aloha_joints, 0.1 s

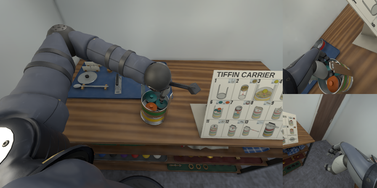R joints -43 48 113 129 86 -101 21, 208 -550 323, 35 -1 -94, 80 -52 30, 26, tips 15 26 124, 24 67 125, 6 67 125, -10 40 66, -21 39 59. L joints 98 42 -99 131 54 -89 99, 462 127 136, 1 1 -100, -99 -15 -1, 13, tips 15 -27 124, 15 -66 126, 6 -43 74, -10 -40 66, -22 -39 59. Torso joints 624. Head 30 49. Camera 118 39 543, 57 33 -75, 50 -87 0
[1.702, 0.739, -1.725, 2.291, 0.948, -1.558, 1.734, 0.13, 0.015, -0.027, 0.124, 0.015, -0.066, 0.126, 0.006, -0.043, 0.074, -0.010, -0.040, 0.066, -0.022, -0.039, 0.059, -0.742, 0.842, 1.976, 2.249, 1.496, -1.767, 0.371, 0.27, 0.015, 0.026, 0.124, 0.024, 0.067, 0.125, 0.006, 0.067, 0.125, -0.010, 0.040, 0.066, -0.021, 0.039, 0.059, 0.624, 0.520, 0.849]

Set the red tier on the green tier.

[1.733, 0.791, -1.700, 2.249, 0.998, -1.480, 1.587, 0.13, 0.015, -0.027, 0.124, 0.016, -0.066, 0.126, 0.006, -0.043, 0.074, -0.010, -0.040, 0.066, -0.021, -0.039, 0.059, -0.744, 0.847, 1.979, 2.249, 1.498, -1.770, 0.375, 0.27, 0.015, 0.025, 0.124, 0.024, 0.066, 0.125, 0.006, 0.067, 0.126, -0.010, 0.040, 0.066, -0.021, 0.039, 0.059, 0.623, 0.519, 0.849]
